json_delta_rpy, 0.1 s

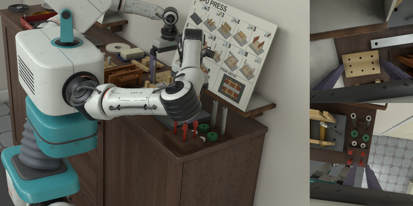R 361 -269 122, 0 0 -100, 9 -100 0, 30. L 582 232 13, 0 0 -100, -100 -9 0, 128. Base. Camera -438 -1458 913, 44 77 -46, 88 -48 5

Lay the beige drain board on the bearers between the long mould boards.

{"left": {"position": {"x": 0.0, "y": -0.3, "z": 0.0}, "grip": 0.69}}
